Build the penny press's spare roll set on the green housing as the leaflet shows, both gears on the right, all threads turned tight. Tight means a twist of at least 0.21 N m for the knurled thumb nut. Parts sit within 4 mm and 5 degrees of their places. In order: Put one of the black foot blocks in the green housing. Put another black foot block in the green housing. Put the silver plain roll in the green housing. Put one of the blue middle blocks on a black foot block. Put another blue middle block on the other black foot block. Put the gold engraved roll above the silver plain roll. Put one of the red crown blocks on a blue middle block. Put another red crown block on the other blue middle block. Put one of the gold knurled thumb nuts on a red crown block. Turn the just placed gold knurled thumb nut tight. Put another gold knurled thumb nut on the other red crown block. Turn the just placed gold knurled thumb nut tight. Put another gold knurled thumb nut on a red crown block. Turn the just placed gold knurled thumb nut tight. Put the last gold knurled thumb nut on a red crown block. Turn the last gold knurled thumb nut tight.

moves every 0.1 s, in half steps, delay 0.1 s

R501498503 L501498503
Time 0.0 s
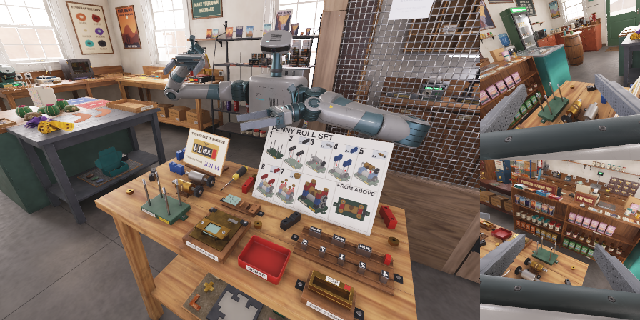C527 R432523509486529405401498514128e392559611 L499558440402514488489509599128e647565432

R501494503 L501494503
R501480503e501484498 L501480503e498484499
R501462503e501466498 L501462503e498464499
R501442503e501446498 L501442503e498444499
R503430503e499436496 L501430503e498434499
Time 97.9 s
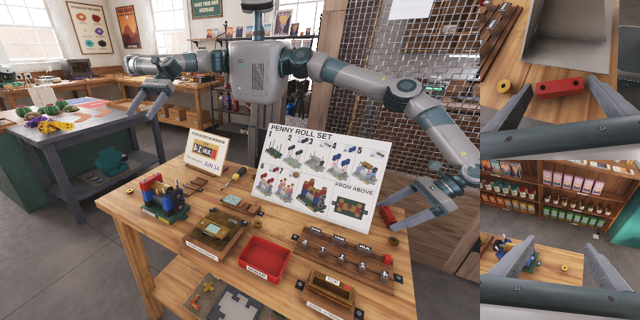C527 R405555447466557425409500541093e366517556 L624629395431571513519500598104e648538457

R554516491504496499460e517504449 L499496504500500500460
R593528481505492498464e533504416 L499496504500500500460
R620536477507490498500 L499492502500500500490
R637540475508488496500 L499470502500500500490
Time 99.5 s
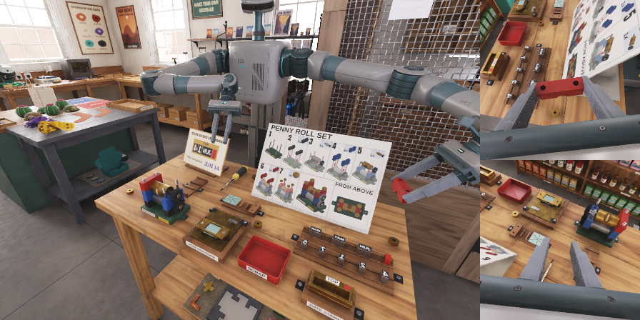C527 R484584447487571431402500518039e408534501 L607587377433572518526500597080e644526450

R615594554509488499500e595538452 L348472501499508502500
R610600555509488499500e594548460 L346478505499508502500
R608600556509488499500e593540462 L345482508499506502500
R601598556509486499500e591538470 L346486511499506502500
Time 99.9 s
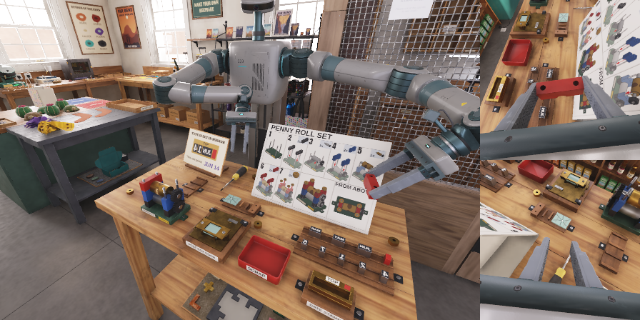C527 R502599454492574433401500512039e423540494 L583584377434572521530500595080e641526447

R594592553509488499500e586542477 L346488513499506502500
R577578545509490499500 L346490517500506500500
R557558536507492498500 L346490519500508500500e445508462
R534536524 L347492522e439508456
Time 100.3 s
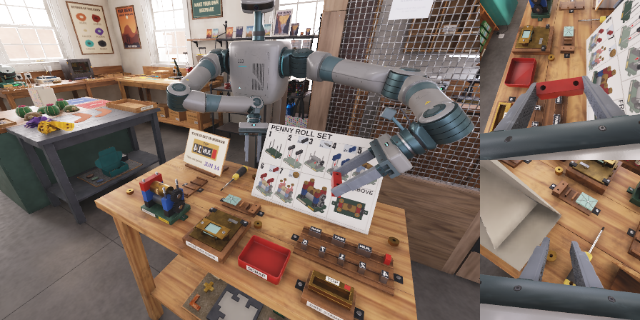C527 R515612461496577436400500506039e435547491 L559583379435572523533500594080e635527442

L347492522499508502500e433510456
L348494524499506502500e429512455
L349496527499506502500e424514455
R501498503 L351496527499506502500e423512459
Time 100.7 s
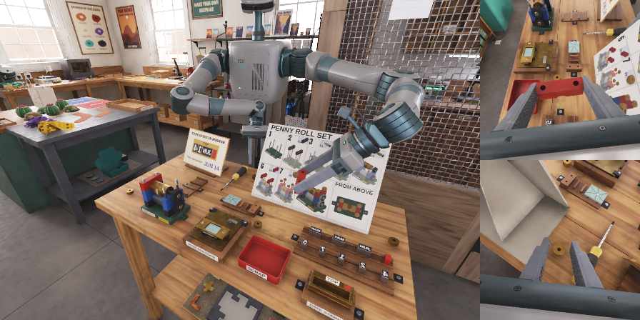C527 R517615463497578437400500505039e437549491 L535583382435572526537500593080e625528436

L351498529499506502500
L349498533500506500500
L349500535500508500500
L350500536
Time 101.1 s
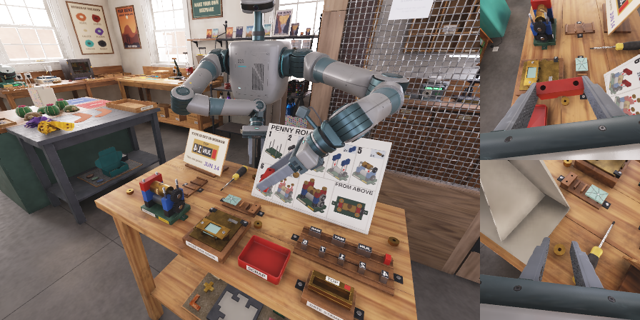C527 R517615463497578437400500505039e437549491 L512584386436572528540500592080e613530430

L352502538499506502500
L352504538499506502500
L352504543499508502500e387510472
L352506543
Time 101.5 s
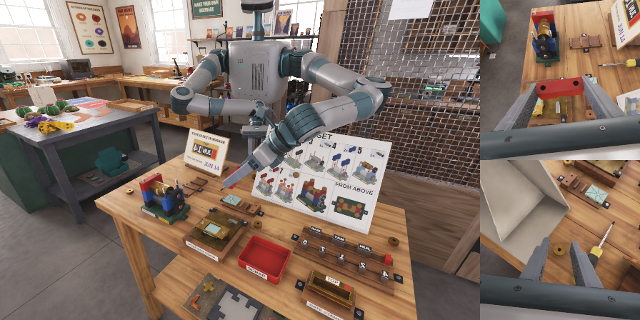C527 R517615463497578437400500505039e437549491 L489585391437572531543500590080e597532425

L352506543498506499500
L352506543498506499500
L352504543498506499500
L357504542499506502500
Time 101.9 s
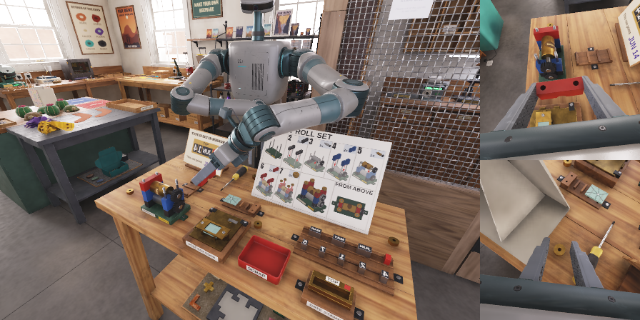C527 R517615463497578437400500505039e437549491 L466587397439572533547500588080e578533423

L366506541499506502500
L381508533
L397512528500504500500
L417516520
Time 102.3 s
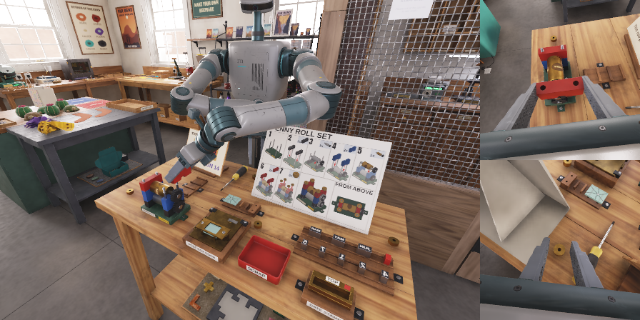C527 R517615463497578437400500505039e438549491 L446589402439572535549500587080e560535423

L436518514
L459514507
hold
L492498504
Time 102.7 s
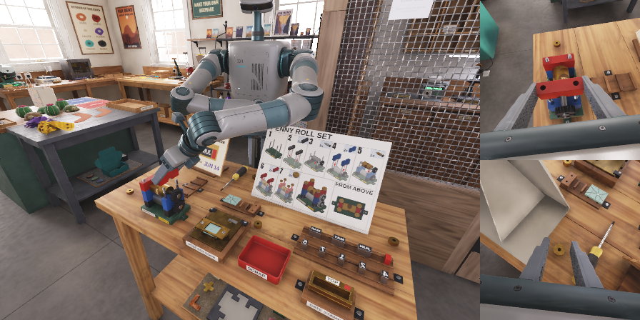C527 R517615463497578437400500505039e438549491 L437592404440572535550499587080e551537425

hold
hold
hold
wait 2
R499496504
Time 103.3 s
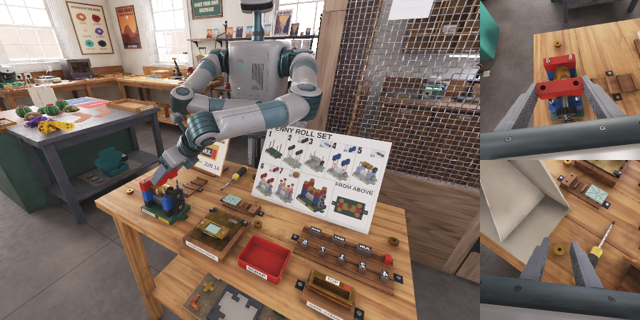C527 R517615463497578437400500505039e438549491 L437592404440572535550500587080e550537425

hold
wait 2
L505500504
L510504501499500502500
L515508501
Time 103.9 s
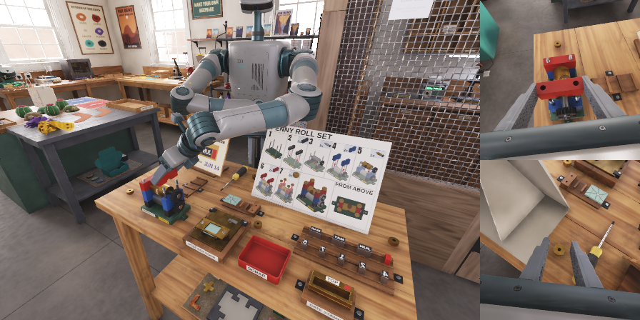C527 R517615463497578437400500505039e437549491 L438592404440572535550500587080e551537425

L515512501
L510518501
L505526504
L501540504
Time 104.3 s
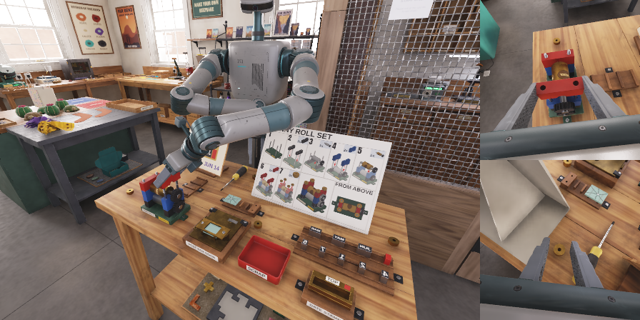C527 R517615463497578437400500505039e437549491 L440595403439571535550500587080e553539425

L501550504
L501542504
hold
hold
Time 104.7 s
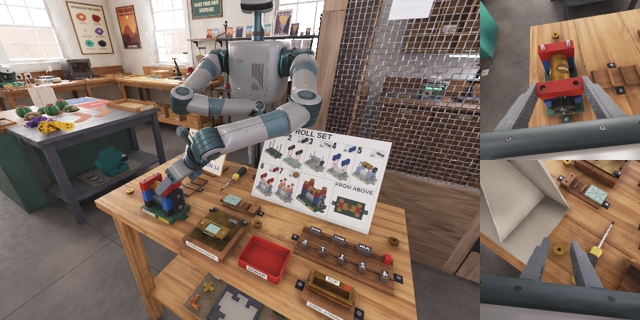C527 R517615463497578437400500505039e437549491 L439603403439571535550500587080e552543426

hold
hold
L499500502
L499506502
L499512502
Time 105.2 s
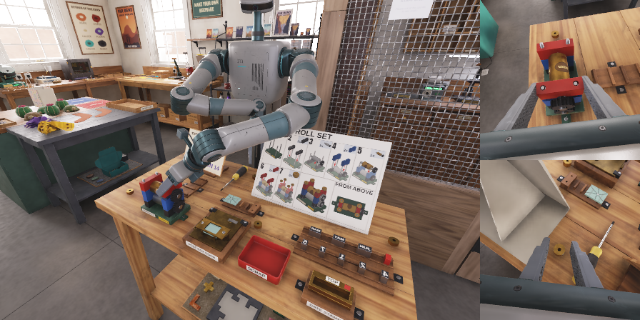C527 R517615463497578437400500505039e437549491 L439603403439571535550500587080e551543427

L501512504
L501508504
hold
hold
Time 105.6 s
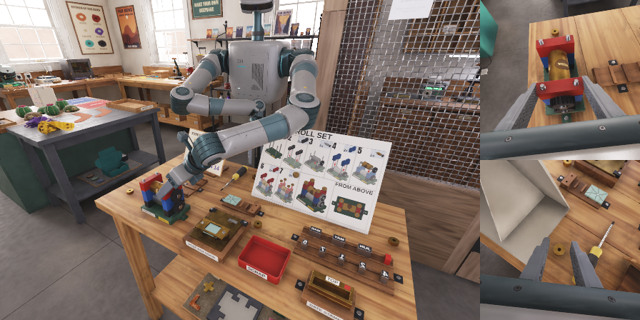C527 R517615463497578437400500505039e437549491 L439605403439571535550500587080e551544427

R496518499 L501500504498502499524
R494540494 L501496504
R494562487 L501476504
R496570486e495532513 L504452501e505468491
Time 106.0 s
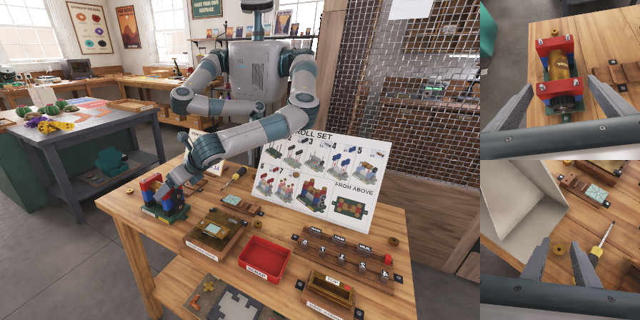C527 R517618462497578437400500505039e437551492 L440605403439572535550500586104e551544427

R498566487 L527436496496494492500e529452482
R499554489 L554440489493490485500e552440478
R499536496 L589468482487484477500
L614502475485482470500
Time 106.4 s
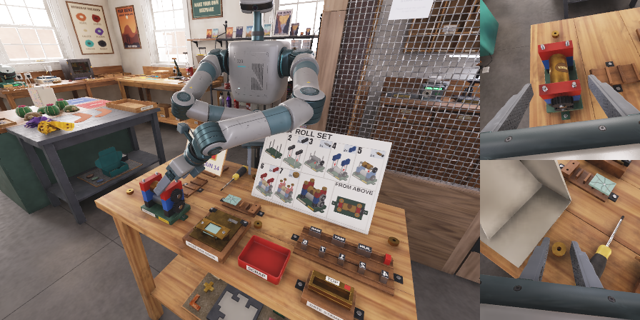C527 R516628460497578437400500505039e437556493 L444597402442575531548500588104e559536424

L629528470484480465500
L635540470485478463500
L639544469486478461500
L639542469486478461500
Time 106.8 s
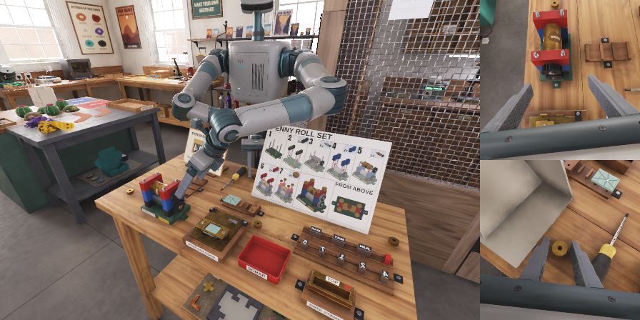C527 R516630459497578437400500505039e437556494 L464601397453587519538500593104e572529422

L641542470486478459500
L641540470487478458500e544468500
L642540473489478458500e538470500
L640540474491478459500
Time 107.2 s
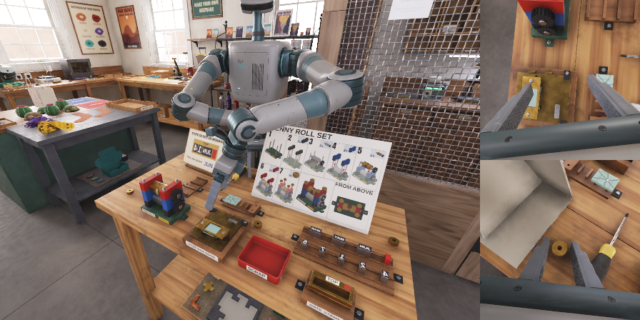C527 R516630459497578437400500505039e437556494 L486608392472596507526500597104e582524422

L636538474492478461500
L623534479494480462500
L601526482496484469500
L576520488496488475500
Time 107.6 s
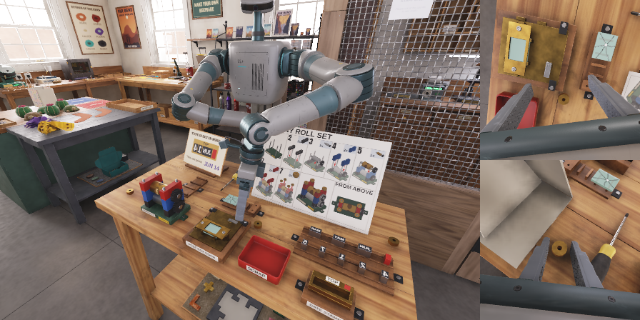C527 R516630459497578437400500505039e437556494 L506614388491600501515500599104e586522422

L547510493
hold
hold
hold
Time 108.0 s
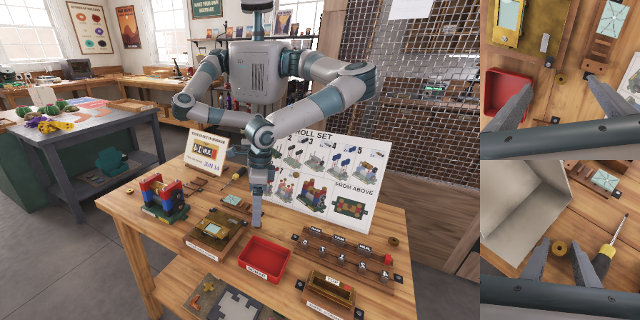C527 R516630459497578437400500505039e437556494 L514616386499600500511500599104e587522422

hold
hold
R501498503500500500461
hold
hold
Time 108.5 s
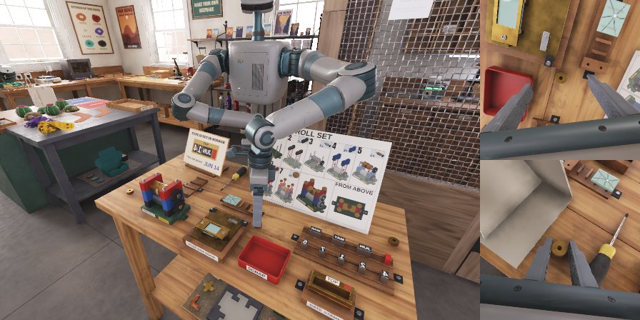C527 R516630459497578437400500505027e437556494 L514616386500600500511500599104e587522422

hold
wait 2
R499482502
R499456502
R496422501
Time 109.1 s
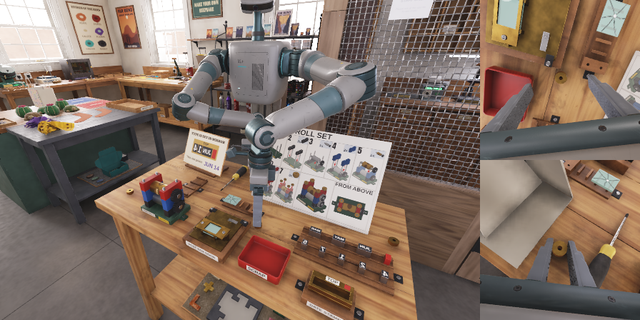C527 R516628459497578437400500505027e437555493 L514616386500600500511500599104e587522422

R490394499e481434483
R470382490497498501500e458418486
R443382476497496501500e432404496
R416392463e405404512
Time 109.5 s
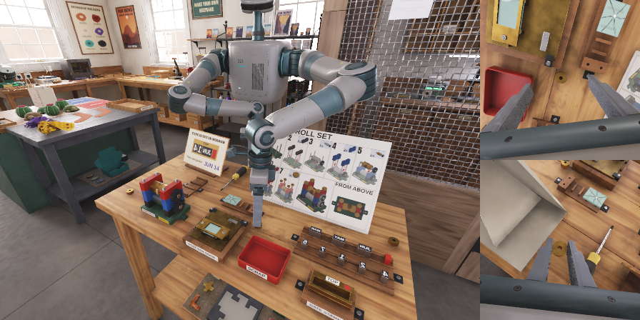C527 R513612458497578437400500504027e432544491 L514616386499600500511500599104e587522422

R399400455500496500500e387402527
R388408451500494500500e378406543
R383418447500494500500e378410554
R377428445500494500500e381420565
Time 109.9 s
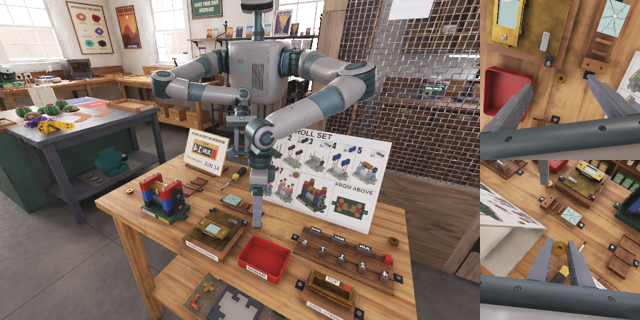C527 R496597450499578437400500501027e414529496 L514617386500600500511500599104e587522422

R374442442500494500500e382430574
R368458440500494500500e390448581
R363472438498494499500e399462584
R361482436498494499500e411466582
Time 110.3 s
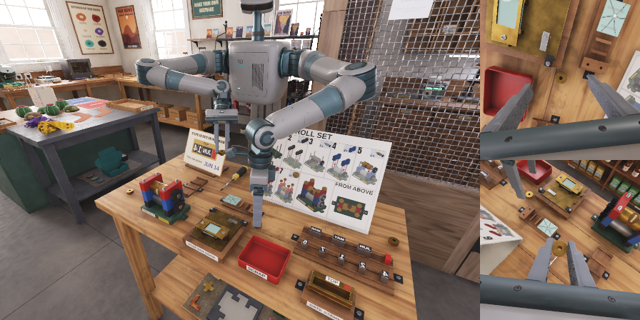C527 R476589440501578437400500498027e397519508 L514616386499600500511500599104e587521422

R361494438e420474579
R361496438498494499500e433478572
R361496438e442484565
R361496438498494499500e453484558 Le494502500
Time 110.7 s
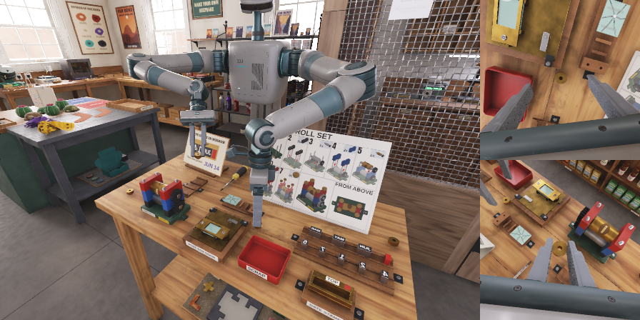C527 R455589430503578437400500495027e385515520 L514616386500600500511501599104e587521422

R363496438e462484548 Le494502500
R371498443498496499500
R388504451499496502500
R406510460
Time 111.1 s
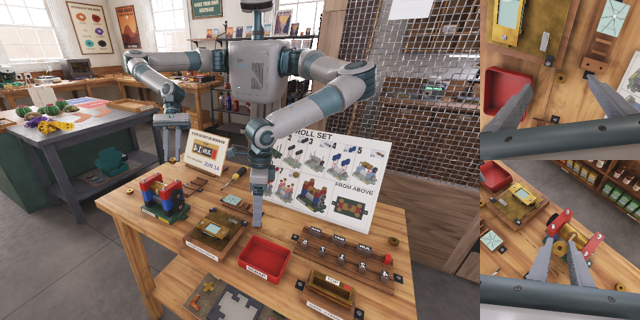C527 R434589420505578437400500492027e380513527 L514616386500600500511501599104e587521422

R426516469
R448514478 L501498503
R470510490
R487504495498500499500
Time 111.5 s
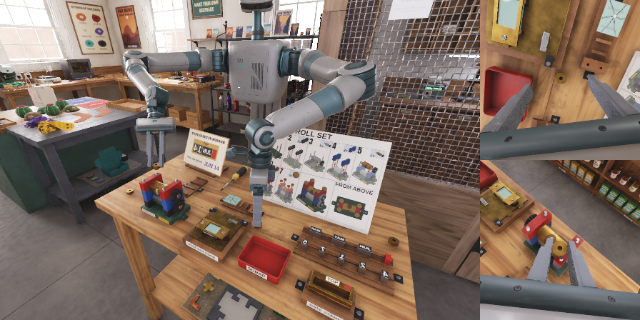C527 R424592416505578437400500491027e379514528 L514616386500600500511500599104e587521422

hold
hold
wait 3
R503496503
hold
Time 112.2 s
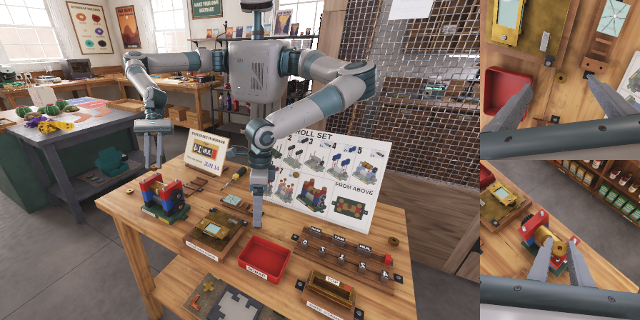C527 R424592415505577437400500491027e379514528 L514616386500600500511500599104e587521422

hold
hold
R501498503
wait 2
R499502508
R497508514502500501500
R497512520
